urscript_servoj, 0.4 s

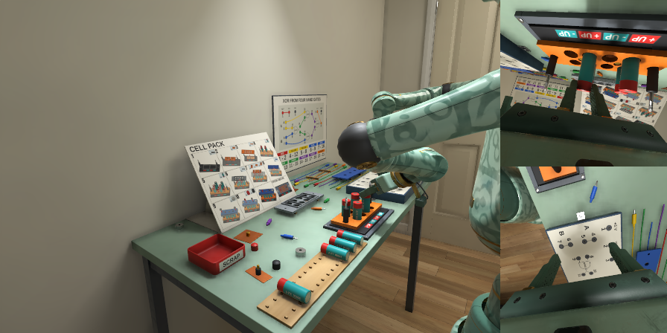R joints 88 65 -88 117 -129 104 116, 421 -302 155, 0 0 -100, 99 -12 0, 92. L joints 79 10 -115 119 37 -103 -44, 410 -54 90, 75 -31 -58, 38 92 -1, 25. Torso joints 328. Base. Camera 223 840 388, 57 -79 -22, -82 -57 -5
servoj([1.5438, 1.1335, -1.5348, 2.0484, -2.2528, 1.8199, 2.0328]) # right
rq_move(43) # right
servoj([1.3703, 0.1694, -2.0069, 2.0725, 0.6483, -1.7971, -0.7617]) # left
rq_move(198) # left
set_torso([0.328])
set_base([0.000, 0.000, 0.0000])

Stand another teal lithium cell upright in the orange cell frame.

servoj([1.5442, 1.1332, -1.5347, 2.0476, -2.2524, 1.8204, 2.0320]) # right
servoj([1.3706, 0.1595, -2.0337, 2.0509, 0.6278, -1.7776, -0.7460]) # left
rq_move(255) # left
set_base([0.000, 0.000, -0.0001])
